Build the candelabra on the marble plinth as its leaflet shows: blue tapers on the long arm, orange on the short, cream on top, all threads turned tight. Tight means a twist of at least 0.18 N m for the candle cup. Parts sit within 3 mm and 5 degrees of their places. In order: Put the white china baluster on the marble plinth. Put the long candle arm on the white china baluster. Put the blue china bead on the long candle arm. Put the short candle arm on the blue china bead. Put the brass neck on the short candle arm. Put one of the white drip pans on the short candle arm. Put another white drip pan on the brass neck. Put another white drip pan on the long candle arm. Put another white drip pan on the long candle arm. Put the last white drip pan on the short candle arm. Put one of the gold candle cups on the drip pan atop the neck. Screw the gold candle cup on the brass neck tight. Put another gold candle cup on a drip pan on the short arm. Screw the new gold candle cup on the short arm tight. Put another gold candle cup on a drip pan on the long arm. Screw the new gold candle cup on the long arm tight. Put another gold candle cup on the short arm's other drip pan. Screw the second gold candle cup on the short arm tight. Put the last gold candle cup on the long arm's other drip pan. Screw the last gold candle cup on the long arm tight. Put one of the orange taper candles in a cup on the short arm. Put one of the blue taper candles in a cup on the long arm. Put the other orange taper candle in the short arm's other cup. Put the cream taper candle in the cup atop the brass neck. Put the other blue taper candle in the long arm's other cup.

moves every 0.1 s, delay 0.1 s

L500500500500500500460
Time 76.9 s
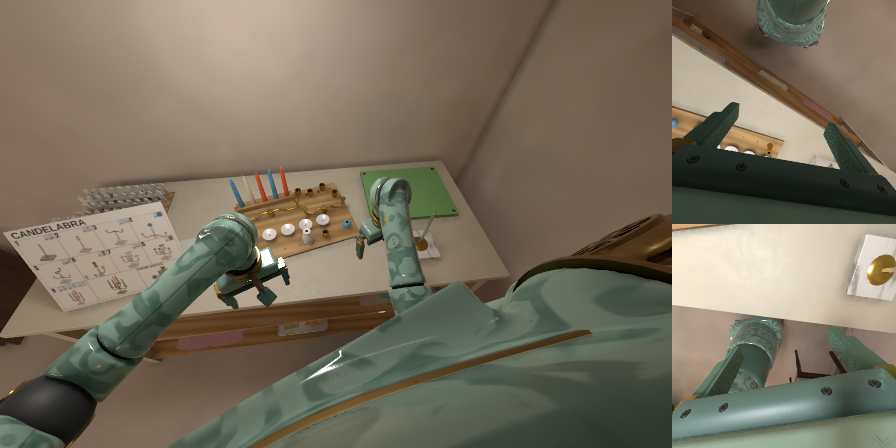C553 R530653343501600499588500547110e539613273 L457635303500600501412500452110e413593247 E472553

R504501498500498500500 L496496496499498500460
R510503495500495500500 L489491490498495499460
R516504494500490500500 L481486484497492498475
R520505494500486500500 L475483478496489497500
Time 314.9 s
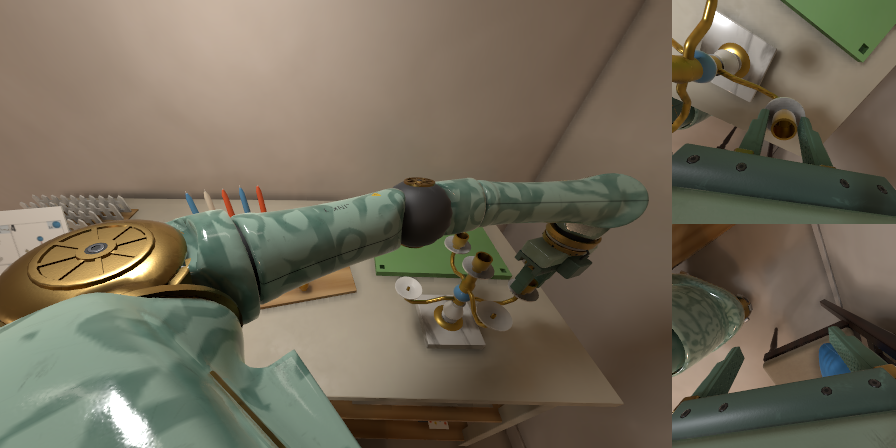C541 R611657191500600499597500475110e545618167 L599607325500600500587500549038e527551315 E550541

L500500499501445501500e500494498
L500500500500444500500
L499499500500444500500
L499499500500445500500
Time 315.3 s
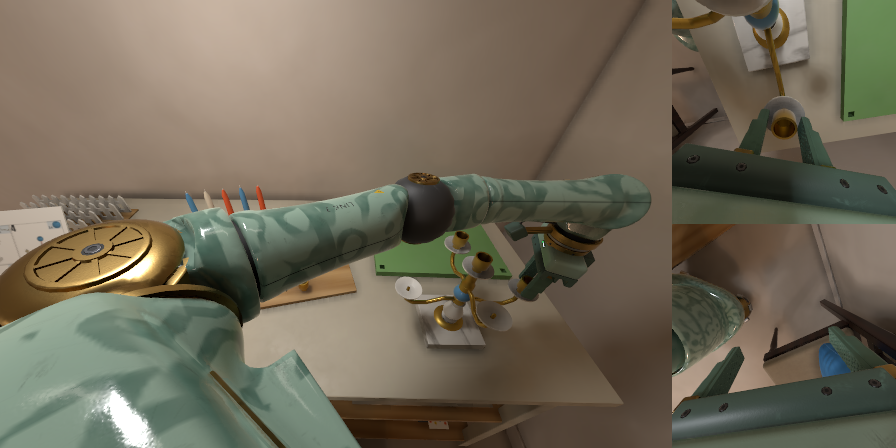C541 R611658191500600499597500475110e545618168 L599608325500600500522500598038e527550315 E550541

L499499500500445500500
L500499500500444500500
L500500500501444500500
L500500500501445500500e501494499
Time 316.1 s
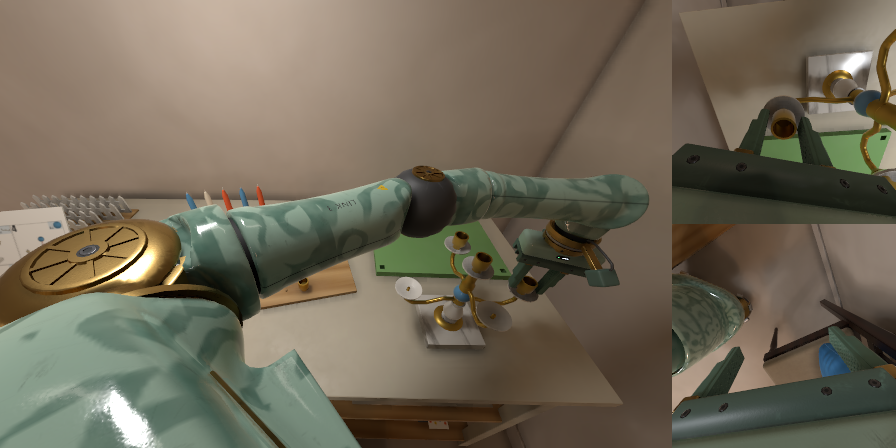C541 R611658191500600499597500475110e545618168 L599608325500600500403500523038e528548315 E550541

L500499500500449500500
L500499500500468500500
hold
hold
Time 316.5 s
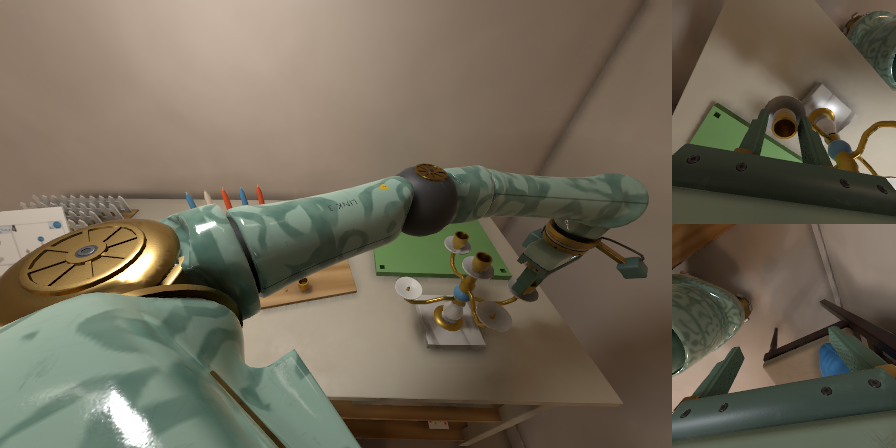C541 R611658191500600499597500475110e545618168 L599608325500600500411500454038e528547315 E550541

L499500499500500500500
hold
hold
L500500500500500500480
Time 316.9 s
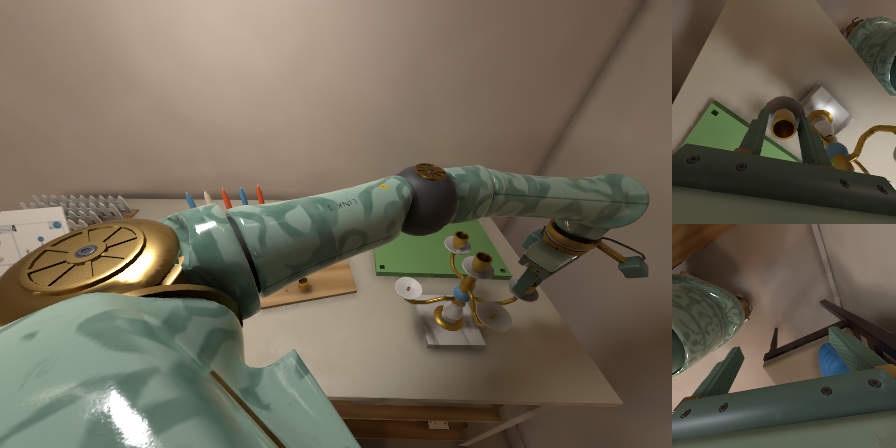C541 R611658191500600499597500475110e545618168 L599608325500600500411500454038e528547315 E550541

hold
hold
hold
L499499500
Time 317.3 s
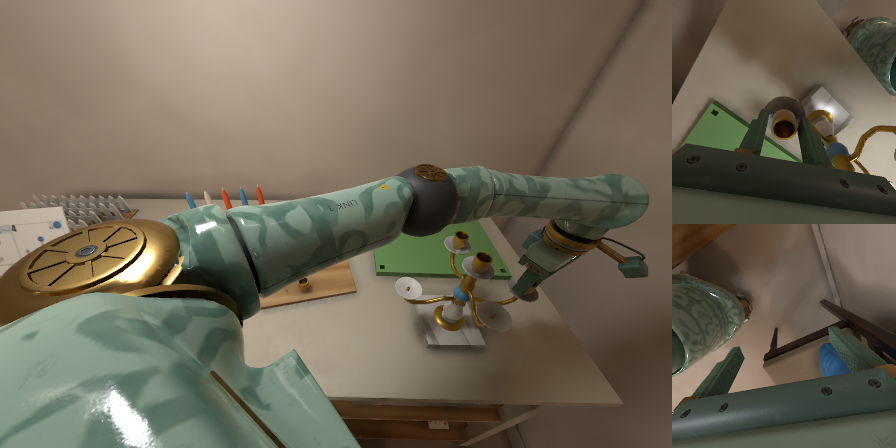C541 R611658191500600499597500475110e545618168 L599608325500600500412500453028e528547315 E550541

hold
L499499500500504500500
L499499500500523500500
L499499500500542500500
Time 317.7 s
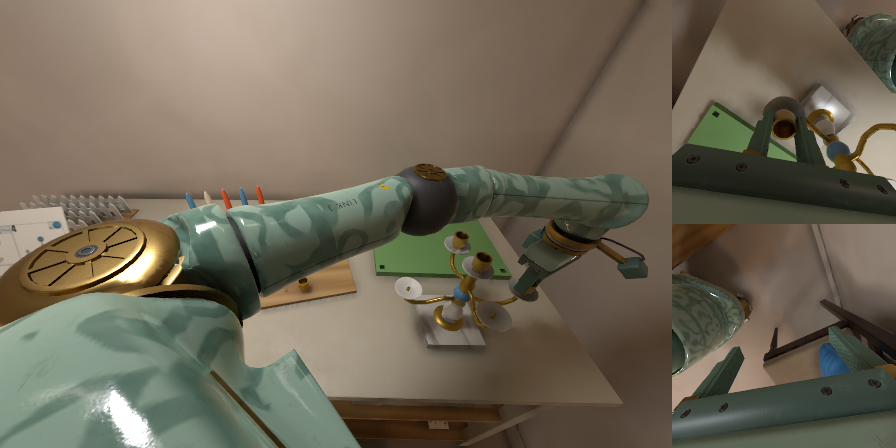C541 R611658191500600499597500475110e545618168 L599608325500600500406500467027e528547315 E550541

L500499500500551500500e499500499
L500499500500553500500
L500499500499554500500
L500499500499554500500
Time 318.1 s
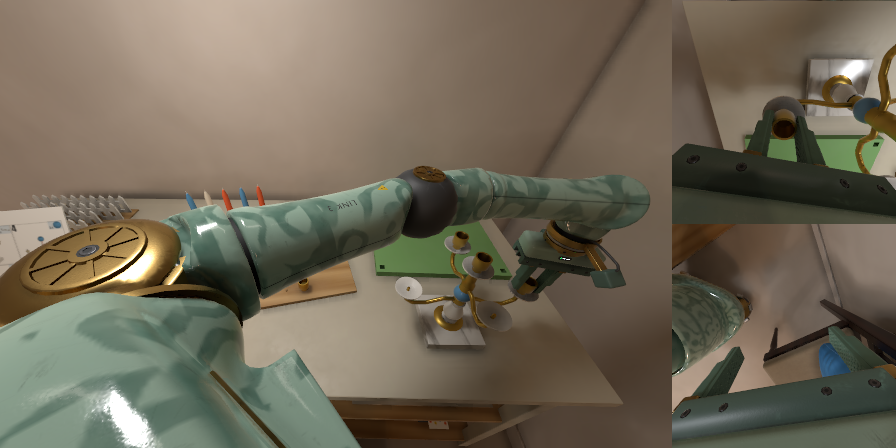C541 R611658191500600500597500475110e545618168 L599608325500600501410499544027e528548315 E550541

L499499500499553500500
L499499500499553500500
L500499500499553500500
L500499500499553500500e501500498
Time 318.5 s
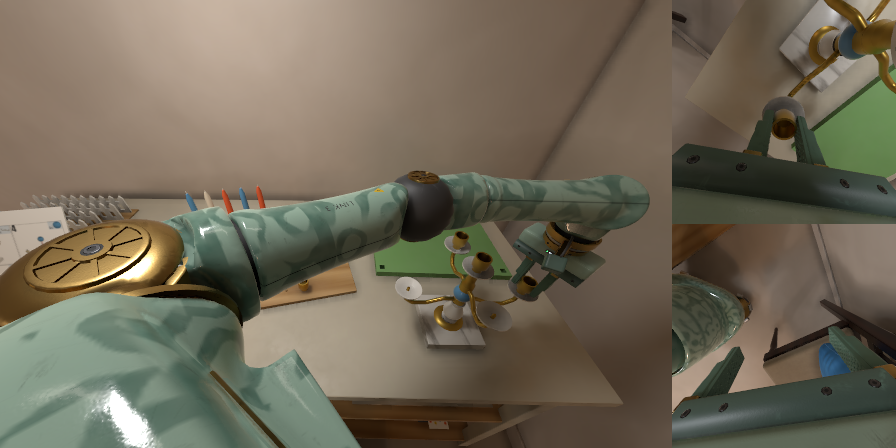C541 R611658191500600499597500475110e545618168 L599608325500600501469499595027e528550315 E550541

L500500500499553500500
L500500500499553500500
L500500500499554501500
L500500499499554501500
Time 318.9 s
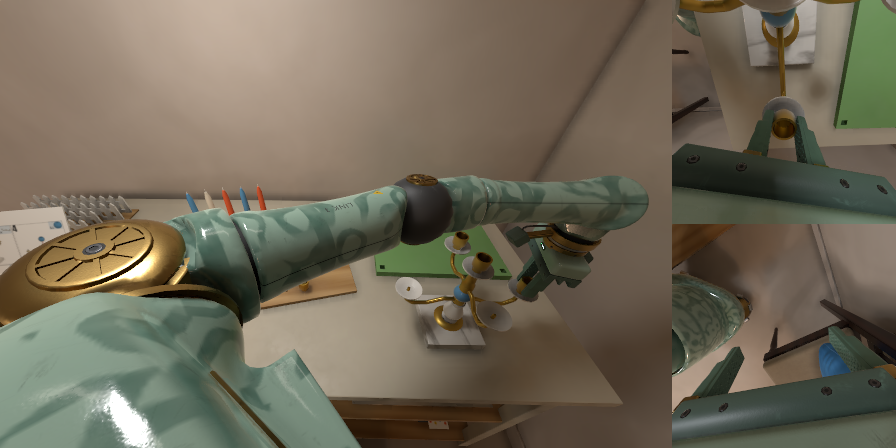C541 R611658191500600500597500475110e545618168 L599608325500600501547499588027e528551315 E550541

L499500499499553501500
L499500499499553501500
L499500499499553501500e501499499
L499500499499554501500
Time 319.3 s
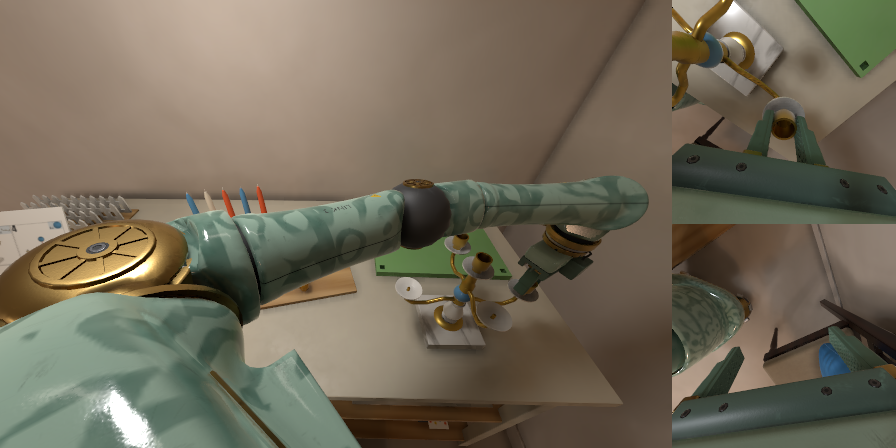C541 R611658191500600500597500475110e545618168 L599608325500600501593499537027e527552315 E550541

L499500499499554501500
L499500499499553501500
L499500499499553501500
L499500499499554501500
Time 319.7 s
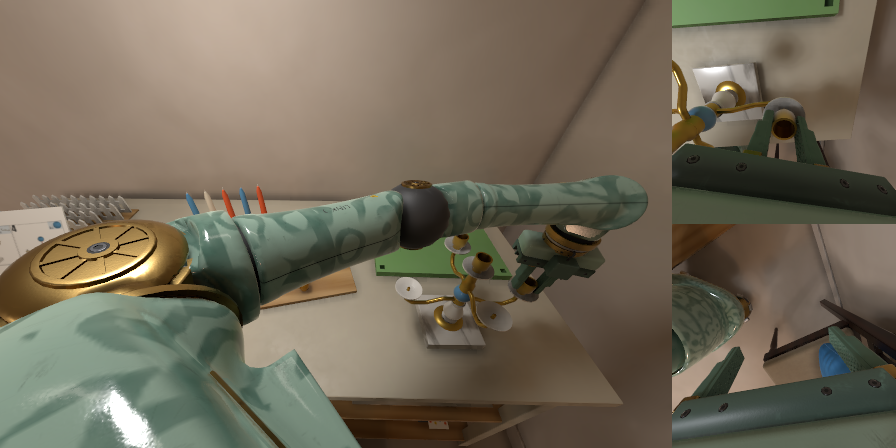C541 R611658191500600499597500475110e545618168 L599608325501600501587500451027e527553315 E550541

L499500499499555501500
L499500499500552501500
L500500500500533500500
L500500500500512500500
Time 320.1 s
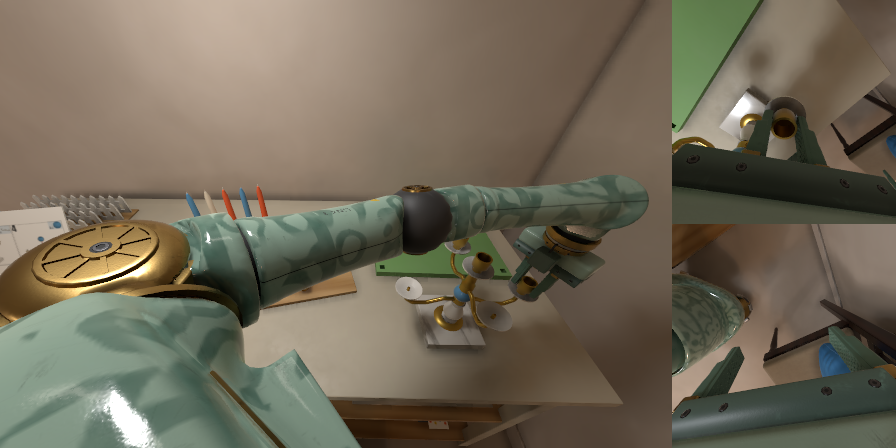C541 R611658191500600499597500475110e545618168 L599608325500600500538500408028e528554314 E550541

L500500500500503500500
hold
hold
L500500500500512500500
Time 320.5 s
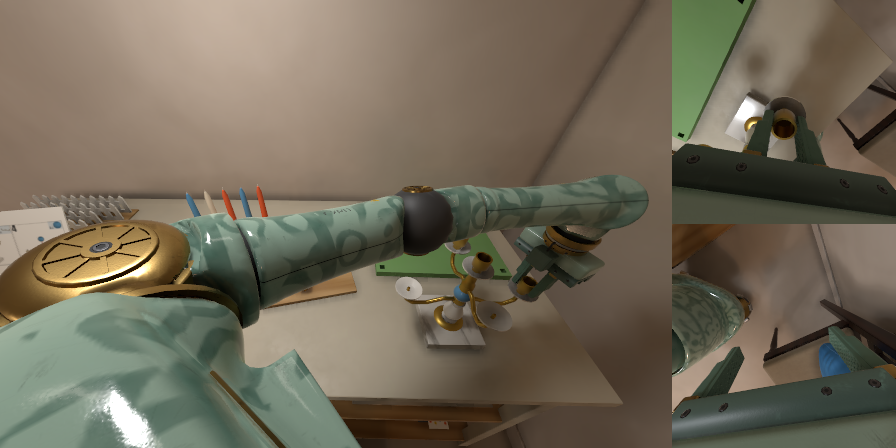C541 R611658191500600499597500475110e545618168 L599608325500600500536500407028e528554314 E550541

L500500500500522500500
L499500500500516500500
hold
L498500499500503500500
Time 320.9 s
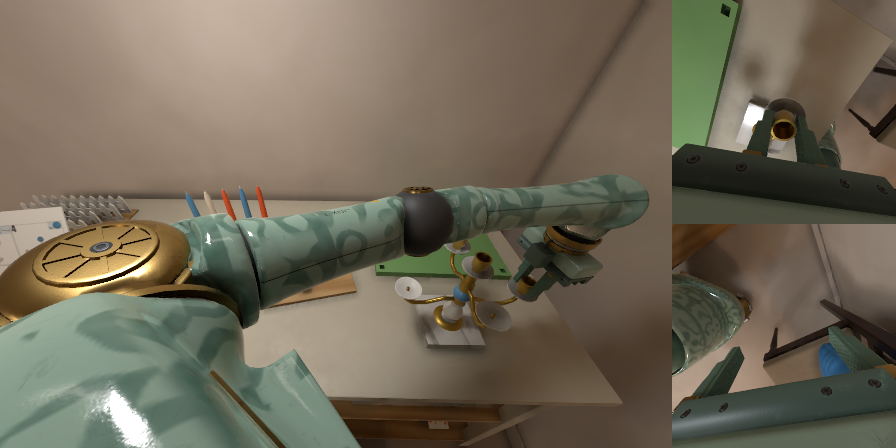C541 R611658191500600499597500475110e544618168 L599608325500600500518500402028e528554313 E550541

hold
L498500499500502500519
hold
L498500500500502500500
hold
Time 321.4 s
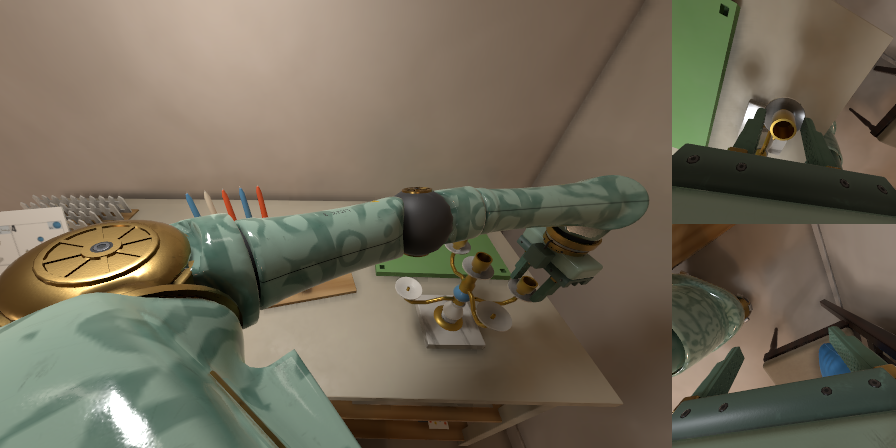C541 R611658191500600499597500475110e545618168 L599608325500600500517500401047e528554314 E550541

L500499500500497500500e500496502
L500499500500477500500
L499499500500456500500
L499499500501447500500
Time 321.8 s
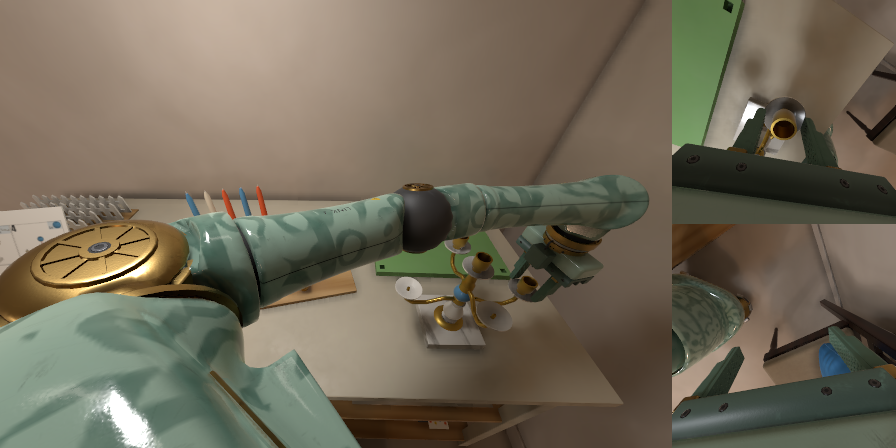C541 R611658191500600499597500475110e545618168 L599608325500600500539500408047e528553314 E550541

L500499500501445500500
L500499499500445500500
L500500499500445500500
L500500500501445500500e501495500
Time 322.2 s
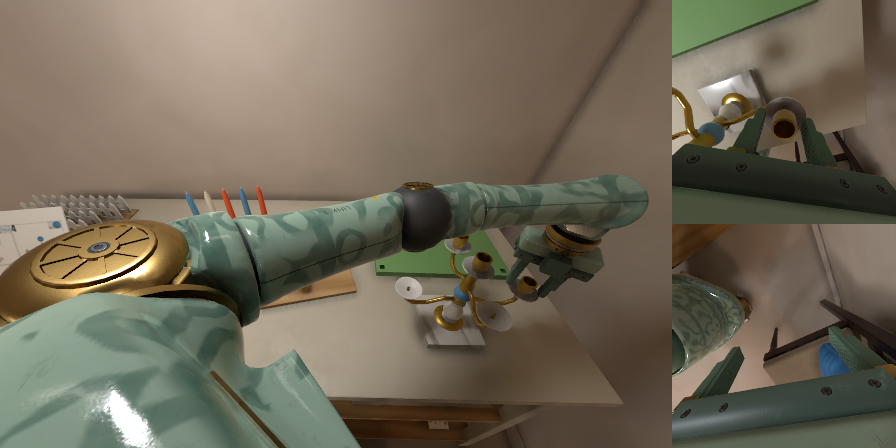C541 R611658191500600499597500475110e545618168 L599608325500600500594500466047e527553314 E550541

L500499500501445500500
L499499500500444500500
L499500500500444500500
L499499500500445501500
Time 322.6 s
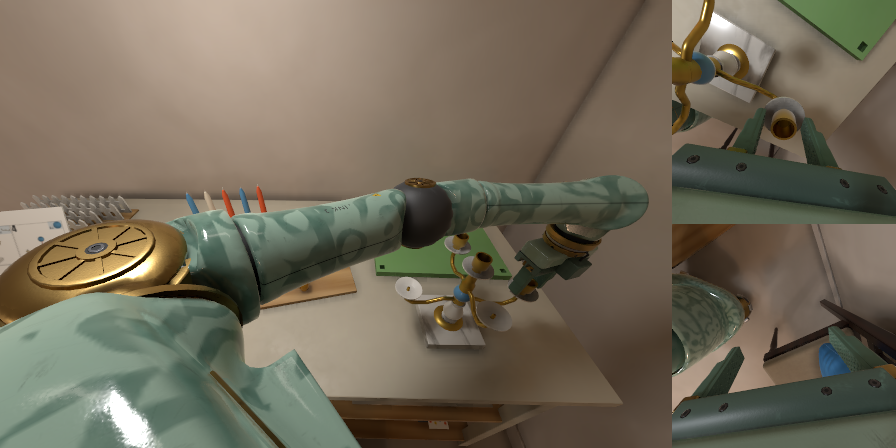C541 R611658191500600499597500475110e545618168 L599608325500600500588500547047e527552315 E550541

L500499499500445500500
L500499499501445500500
L499498500500449500500e500494503
L499489501500468500500
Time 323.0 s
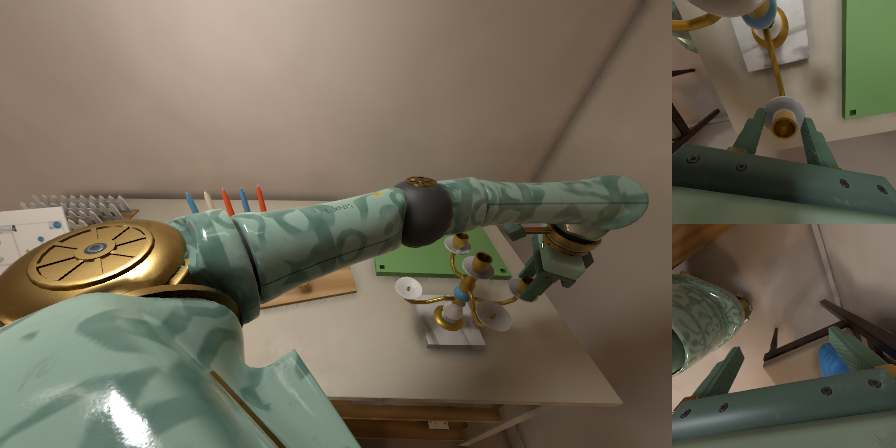C541 R611658191500600500597500475110e545618168 L599608325500600500535500594047e528551315 E550541

L497478503500488500500
L492469509500495500500
L485465518500493500500
L478466528500490501500
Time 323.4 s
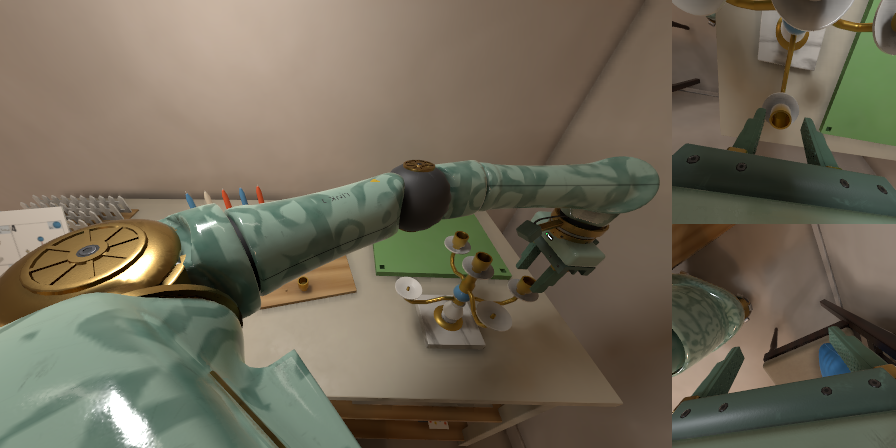C541 R611658191500600500597500475110e545618168 L598600327500600501504499600047e526546319 E550541

L471470534499488501500
L466477537499486500500
L463482538500485500500
L461487538500485501500
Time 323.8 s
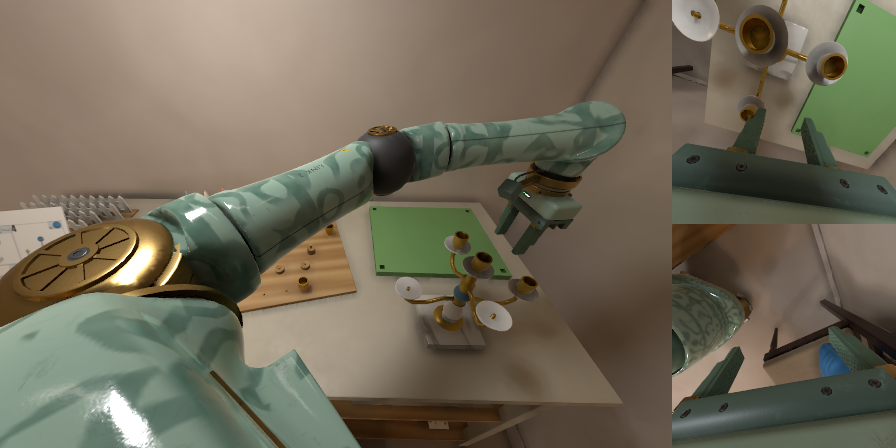C541 R611658191500600500597500475110e545618168 L584586342500600500483500599047e511539335 E550541

L460492538500484501500
L459497537500482501500
L458500536500481500500
L459503534500482500500
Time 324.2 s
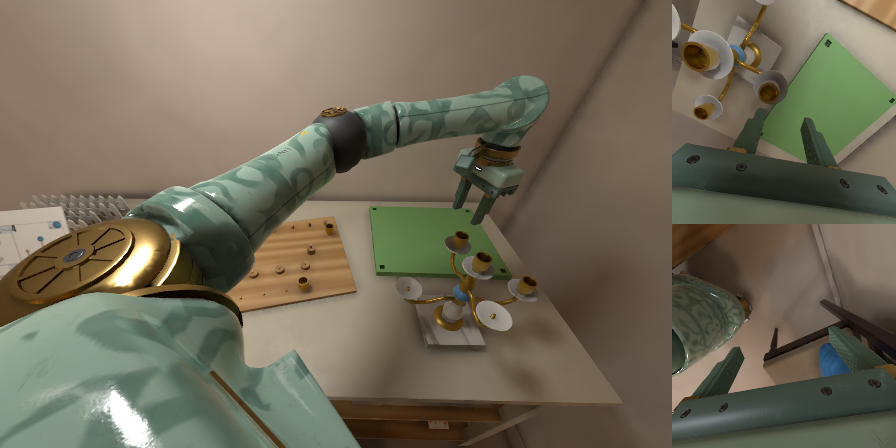C541 R611658191500600500597500475110e545618168 L567583358500600501459499591047e494538345 E550541

L460506532500482501500
L461509530500481501500
L461511529500481500500
L460514528500481500500
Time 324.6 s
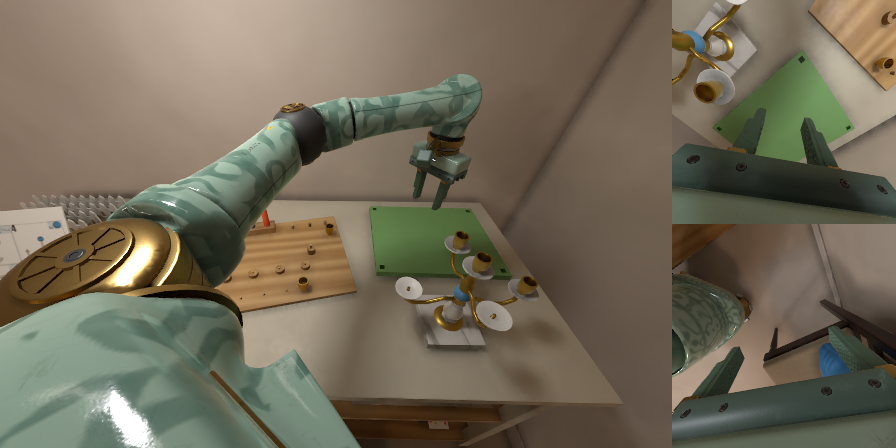C541 R611658191500600500597500475110e545618168 L550586372500600501435500576047e479539350 E550541

L460516526500481501500
L459518525500481501500
L459520525500482500500
L458523525500482500500
